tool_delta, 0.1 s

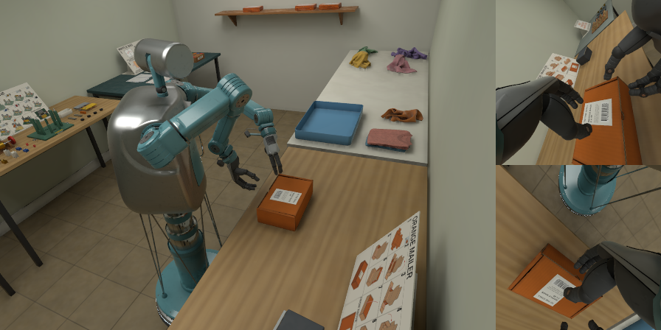R -47 788 1052, 85 42 -31, -32 89 32, 44, tips 15 17 124, 21 76 125, 4 76 125. L 46 749 1089, 17 97 -15, -17 18 97, 45, tips 13 -17 123, 22 -77 126, 4 -76 125. Base. Camera 1686, -5 55 83, 100 9 0

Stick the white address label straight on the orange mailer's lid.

R494462495500500500499t500500500i500500500m500500500 L471533476500500500500t502500501i499500499m500500500 B500500500
